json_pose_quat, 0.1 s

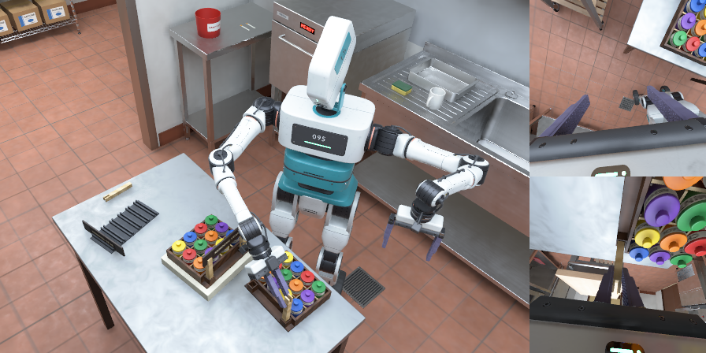R 674 58 128, 35 61 -71, -87 49 0, 17. L 433 378 249, 0 0 -100, -1 -100 0, 128. Base. Camera 1437 205 1406, -69 -22 -69, -33 94 4
{"right": {"position": [0.674, 0.058, 0.128], "rotation": [0.328, -0.466, 0.800, 0.188], "gripper": 0.017}, "left": {"position": [0.433, 0.378, 0.249], "rotation": [0.001, 1.000, -0.004, 0.001], "gripper": 0.128}, "base": [0.000, 0.000, 0.000]}

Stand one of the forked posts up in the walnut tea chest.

{"right": {"position": [0.675, 0.058, 0.123], "gripper": 0.000}, "left": {"position": [0.432, 0.378, 0.249]}}
